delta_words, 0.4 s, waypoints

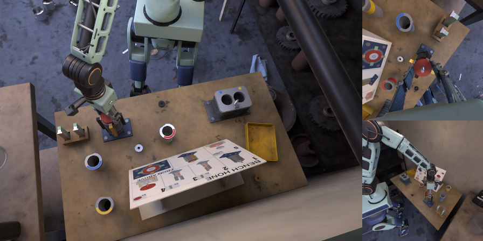R -199 785 306, -1 100 -1, -87 0 50, 55. Base. Camera 1765, 7 94 35, 100 -7 0

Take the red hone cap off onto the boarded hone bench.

R up 22 tipaway 0 close 10 B500500500
